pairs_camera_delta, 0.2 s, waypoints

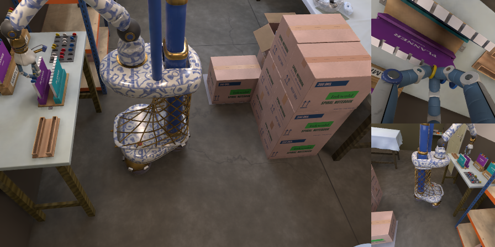R -720 -234 1358, -6 58 81, 12 81 -57, 5, tips 0 -11 144, 6 7 144, -8 7 144. Base. Camera 1915, 6 -59 -80

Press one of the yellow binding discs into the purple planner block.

position x=+0 y=+1 z=+1 rotation rx=+0.0 ry=+0.1 rz=+0.0 grip=+6 thumb thumb_x=+0 thumb_y=-4 thumb_z=+0 index index_x=+4 index_y=+1 index_z=+1 middle middle_x=-1 middle_y=+0 middle_z=+0 | base forward=+0 left=+0 turn_left=+0.0
